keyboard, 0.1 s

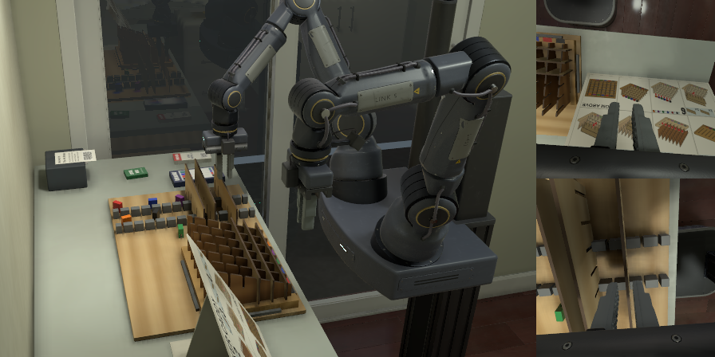R -85 856 1627, 0 100 -1, 96 0 28, 16. L 90 642 1053, 0 100 0, 28 0 -96, 14. Base. Camera 987, 2 47 88, 100 -4 0

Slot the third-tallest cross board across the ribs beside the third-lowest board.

R> a1 f3 w4
